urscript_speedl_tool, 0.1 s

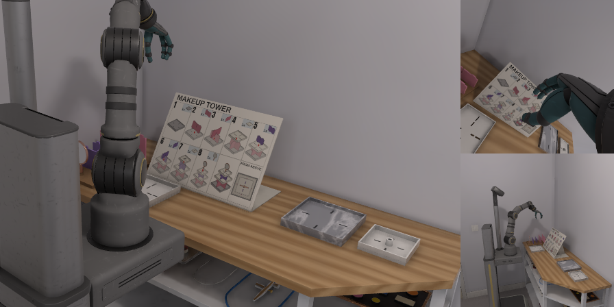R -191 302 1540, 4 100 5, 62 -6 79, 43, tips 12 11 104, 18 67 106, 3 67 105. Base. Camera 736, 2 36 93, 100 -6 0

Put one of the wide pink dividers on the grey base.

speedl(in_tool([0.000, 0.000, 0.000, 0.00, 0.00, 0.00]), a=5)
rq_move(117)
set_thumb([0.000, 0.000, 0.000])
set_index([0.000, 0.000, 0.000])
set_middle([0.000, 0.000, 0.000])
set_base([0.127, 0.153, 0.11])
